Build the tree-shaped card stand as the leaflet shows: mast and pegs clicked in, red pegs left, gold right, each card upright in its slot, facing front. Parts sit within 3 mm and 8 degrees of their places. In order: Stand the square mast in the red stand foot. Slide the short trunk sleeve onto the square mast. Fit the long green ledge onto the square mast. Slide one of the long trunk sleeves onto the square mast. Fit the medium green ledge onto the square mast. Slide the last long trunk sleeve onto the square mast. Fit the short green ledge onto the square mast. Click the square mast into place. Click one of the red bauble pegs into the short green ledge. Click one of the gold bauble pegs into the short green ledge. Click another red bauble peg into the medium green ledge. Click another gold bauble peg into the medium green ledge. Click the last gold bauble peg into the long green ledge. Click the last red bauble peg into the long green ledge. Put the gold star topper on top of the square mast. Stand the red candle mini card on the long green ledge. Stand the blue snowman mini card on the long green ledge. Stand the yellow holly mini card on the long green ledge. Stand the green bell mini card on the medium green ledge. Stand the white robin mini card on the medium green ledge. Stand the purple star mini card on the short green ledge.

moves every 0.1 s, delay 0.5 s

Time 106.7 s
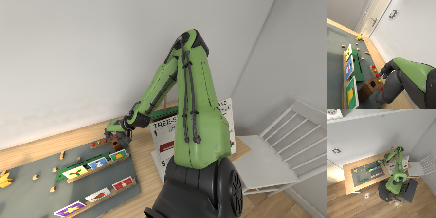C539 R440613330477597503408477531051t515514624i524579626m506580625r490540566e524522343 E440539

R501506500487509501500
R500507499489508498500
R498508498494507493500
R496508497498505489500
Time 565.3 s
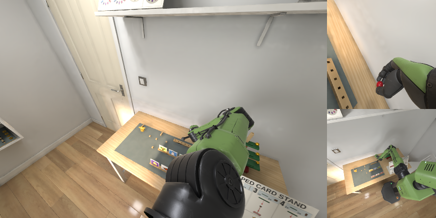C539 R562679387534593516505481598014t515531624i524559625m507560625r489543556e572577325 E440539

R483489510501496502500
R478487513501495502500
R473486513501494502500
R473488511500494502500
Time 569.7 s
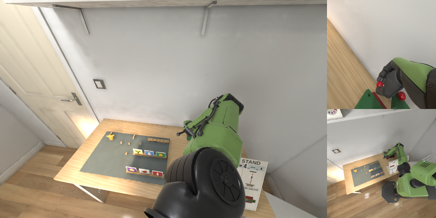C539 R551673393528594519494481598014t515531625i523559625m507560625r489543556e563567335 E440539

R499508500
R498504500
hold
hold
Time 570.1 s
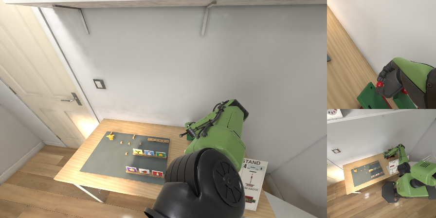C539 R552678392526595516491486599014t515531625i523559625m507560625r489543556e568574329 E440539

R500500500
hold
R500500500
R500500500500499500500
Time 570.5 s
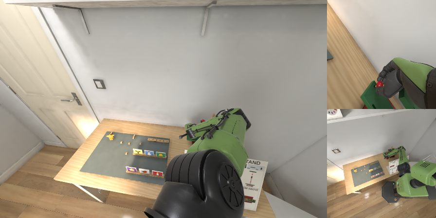C539 R552681392526595516491486599014t515531625i523559625m507560625r489543556e570579326 E440539

R500501501500498497500
R500502502501498494500
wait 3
R499500500500500499500
R498501500
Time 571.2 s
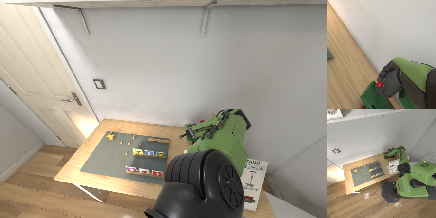C539 R552681393529594516489486598014t515531625i523559625m507560625r489543556e570581324 E440539

R499503499
R499503500500500499500
R499503500
R499504500500500499500
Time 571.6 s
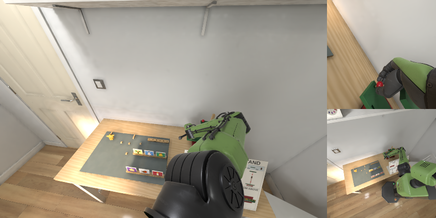C539 R552681393531593517488486598014t515531625i523559625m507560625r489543556e571582324 E440539

R499503500500500499500t502510497i500494498m499497499
Rt502511497m499496499
R500501500t502512496i499493498m500495498
Rm500495498
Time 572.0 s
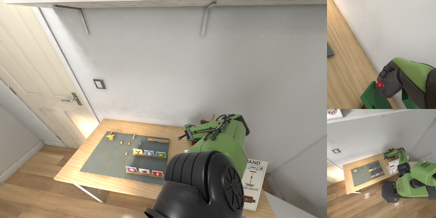C539 R551682393533593517488486598014t515531625i523559625m507560625r489543556e571585323 E440539

hold
hold
R500502500t503516495i498491497m500493497
R500502500500500499500t503517495
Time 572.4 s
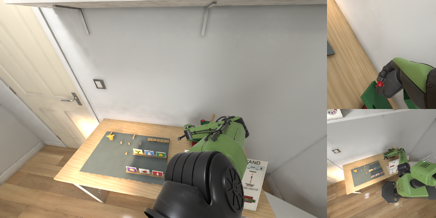C539 R551683393534593517488486598013t515532624i524559625m506561626r489543556e571586322 E440539

R499503500i498491496
R499504500500500499500
R500504500
hold
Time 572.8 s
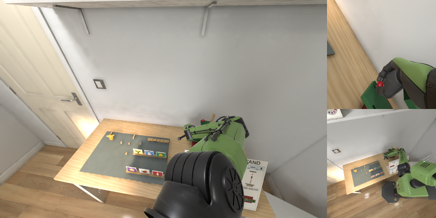C539 R551683393534593517488486598013t515532624i524559625m506561625r489543556e571587322 E440539

hold
R500500500
R500498500500499500500
R500496500
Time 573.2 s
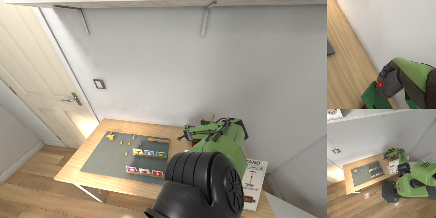C539 R551684393535592517488486598013t515532624i524559625m506561625r489543556e570589322 E440539

R500494499500499500500
R500494499500499500500t502511497i499493498m500495499
R500495500500499500500
R500497500
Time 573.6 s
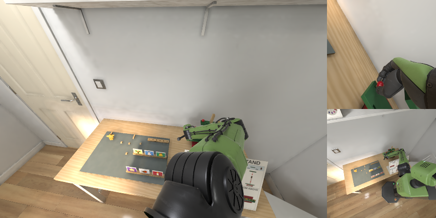C539 R551683393535592517487486598013t515532624i524559625m506561625r489543556e570587322 E440539

Rm500495498
hold
hold
R501500499500501502500
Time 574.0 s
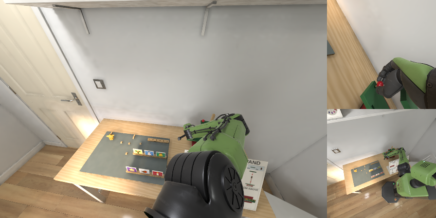C539 R551681393535592518486486598013t515532624i524559625m506561626r489543556e570583324 E440539

R502501499500502504500
R502501499
hold
hold
hold
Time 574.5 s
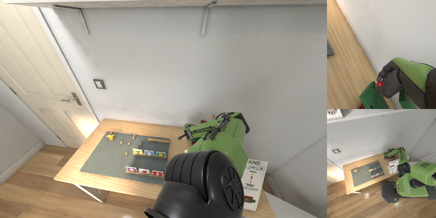C539 R551680393535592518486486598013t515532624i525559625m506561626r489543556e570582324 E440539

R500502500
R499503500500501499500
R499504500
R499503500500500499500
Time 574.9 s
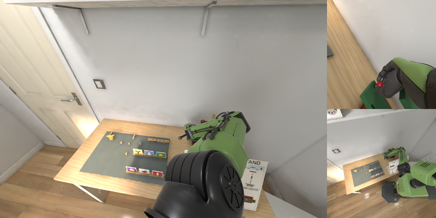C539 R552681393532593517488486598013t515532624i525559625m506561626r489543556e570582324 E440539

R499504500500500499500
R499504500500500498500
hold
hold
Rt501513496i498493497m500494497
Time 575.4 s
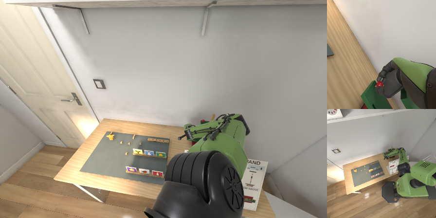C539 R552682393533593517488486598013t516532624i524558625m506561626r489543556e571585323 E440539

Rt501511497i498494498m500495498
hold
hold
R501500501
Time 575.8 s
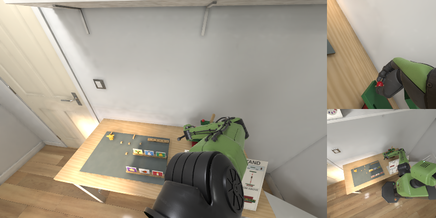C539 R551683393535592517488486598012t516532624i524558625m506560626r489543556e570587322 E440539

hold
hold
hold
hold
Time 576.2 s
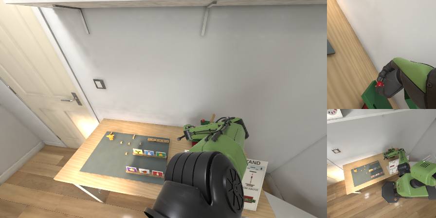C539 R551683393535592517488486598013t515532624i524558625m506560626r489543556e570587322 E440539

R500501500
R500502500500500499500
R500503500t500512496i498493497m500494497
R500503499500500499500t501514496i498492497m500493497
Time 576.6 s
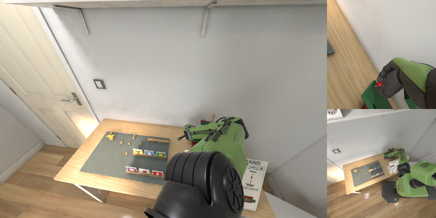C539 R552683393535592517488486598013t516532624i524559625m506561626r489543556e570587322 E440539

Rt501516495i498491497
Rm500492497
hold
hold
R500502499498494500500t502523491i498487495m499488495
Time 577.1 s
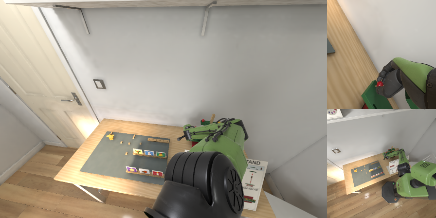C539 R552684393536592517488487598012t515532624i524558625m506560625r489543556e570589321 E440539

R500503498496490499500t503525490i497486494m499488494
R500504498497493500500m499487494
R501504498
R501504498
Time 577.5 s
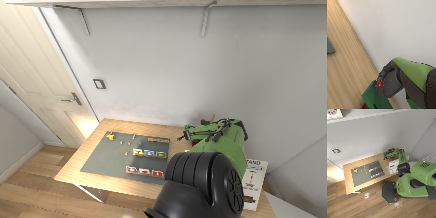C539 R552684393536592517488487598012t515532624i524558625m506561626r489543556e570589321 E440539

hold
hold
hold
R501502500
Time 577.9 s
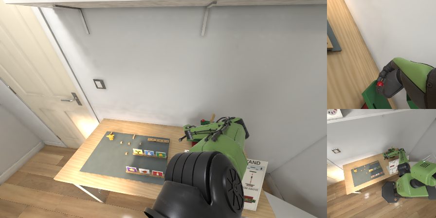C539 R551685393535592517479490597011t515533624i523558625m505560625r489543556e571587322 E440539

R502501501500499500500
R502502501
hold
hold
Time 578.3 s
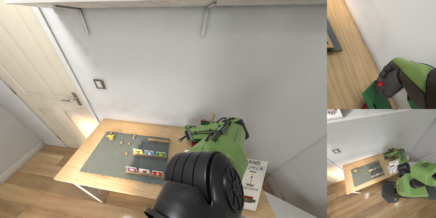C539 R551685393535592517479490597011t515533624i523558625m505560625r489543556e571588322 E440539

Rt502524490
hold
hold
R501503500
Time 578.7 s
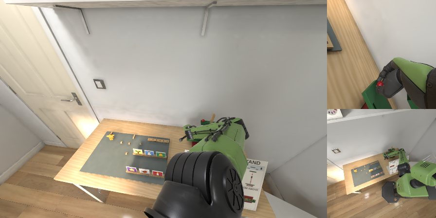C539 R552685393535592517478490597011t515533624i523558625m505560625r489543556e571588322 E440539

R501504499500501499500
R501505499
R501505499
R502505499
R502506499500501500500
R502506499
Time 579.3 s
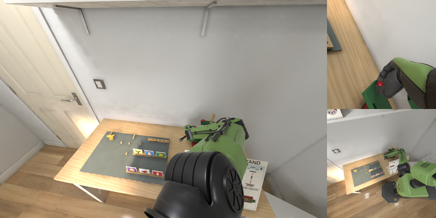C539 R552685393535592517479490597011t515533624i523558625m505560625r489543556e571588321 E440539

R502506499t501524491
hold
hold
hold
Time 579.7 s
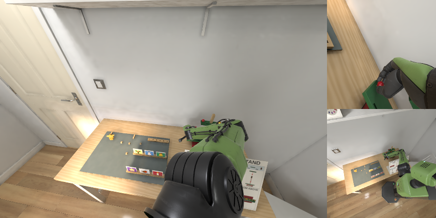C539 R551686393536592517480490597011t515533623i523558625m505560625r489543556e571590321 E440539

Rt503522491i498485494m501485493
hold
hold
R502502499t502519493i497487495m499487495
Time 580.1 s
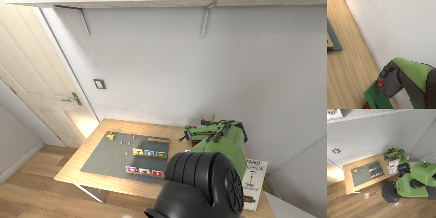C539 R551686393536592517480490597011t513534623i523559625m505562625r489543556e571590321 E440539

R501499499499499502500t502511497i498490497m499491497r500501500
R502497499499499503500i498491497
R502496499499499503500m500490496
R502496499500500502500
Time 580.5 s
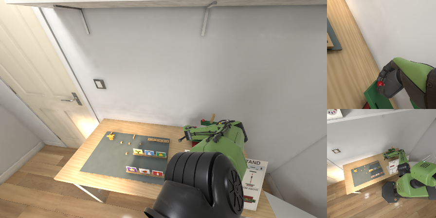C539 R551686393536592517480490597011t514534623i524558625m507562625r489543556e570590321 E440539

R501497499500500502500
R501498500
hold
R501500499500500500500t502514496m500492497
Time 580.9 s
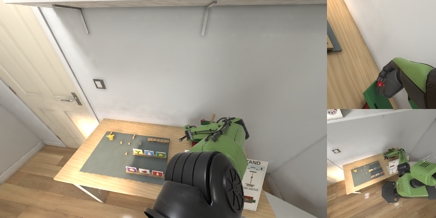C539 R551685392533593516479490597012t514532624i524558625m506561625r489544556e571586322 E440539

hold
hold
hold
Rt501507498i499496498m500496498
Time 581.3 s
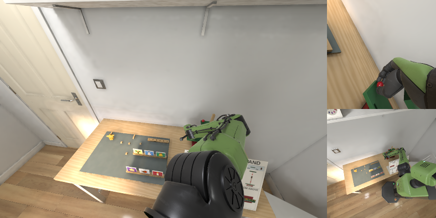C539 R551684392531594516479490597012t514532624i524558625m506561625r489544556e571584323 E440539

Rt499500500i500499500m500499500
Rt500498500i500502500m500502500
Rt500497500i500503500m500503500
Rt500496500i500504500m500504500
R500501500t500493500i500508500m500507500r500499502
Rt501492500i500508500r501498506
Rt501493500r501497506
Rt502494500r501498507
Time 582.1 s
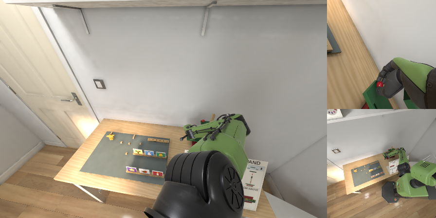C539 R552684392531594516479490597015t514530624i524559625m506562626r489544556e571584323 E440539

Rr500499505
Rt502497501
Rm500499500
Rr500500501
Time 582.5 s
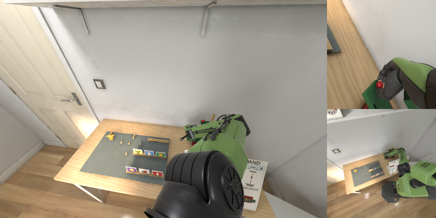C539 R552684392531594516479490597029t514525624i524568625m506569626r490542559e571584323 E440539

Rt501499501
hold
R500500502
R499501504t501499500
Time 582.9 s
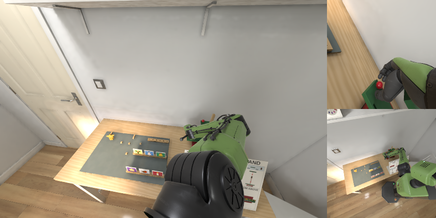C539 R552684392531594516479490597032t515522624i524569625m506569626r490540565e571584323 E440539

R499501505501500500500t501500500
R499501505
R498500505t501501500
Rt501502500
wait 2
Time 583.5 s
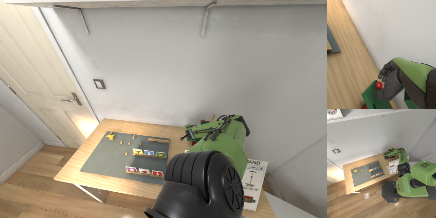C539 R552684393531594516479490597032t515522625i524569625m506569626r490540566e571585323 E440539

Rt501502500
hold
R500500501
Rt500501499
R500500501
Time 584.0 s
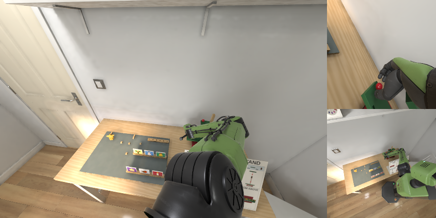C539 R551684394531594517479489597030t516524625i524569625m506569626r490540566e570586322 E440539

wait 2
R499500500
R499500499
R499500498
Rt501499501
R499500499
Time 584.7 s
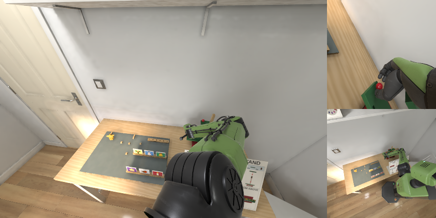C539 R551684395531594517479489597030t515524624i524569625m506569626r490540566e570586322 E440539

R499500500
hold
hold
hold
R500491500t501499500
